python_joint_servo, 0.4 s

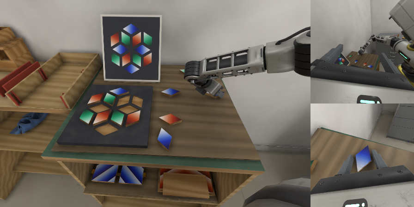R joints 94 56 -122 90 -128 90 130, 465 -490 32, 5 -74 -67, -100 -7 0, 57. L joints 75 42 -13 88 -47 86 -47, 402 184 503, -3 -100 -7, -93 5 -37, 110. Torso joints 412. Base. Head -25 43. Camera 115 -35 430, 66 -31 -68, -42 -91 0
right.servo_j([1.640, 0.973, -2.123, 1.576, -2.232, 1.574, 2.270])
right.gripper.move(0.057)
left.servo_j([1.303, 0.734, -0.224, 1.535, -0.826, 1.504, -0.821])
left.gripper.move(0.110)
torso.move(0.412)
base.move(0.000, 0.000, 0.000)
head.move(-0.433, 0.752)

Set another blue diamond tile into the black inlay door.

right.servo_j([1.649, 0.976, -2.119, 1.582, -2.229, 1.584, 2.263])
right.gripper.move(0.032)
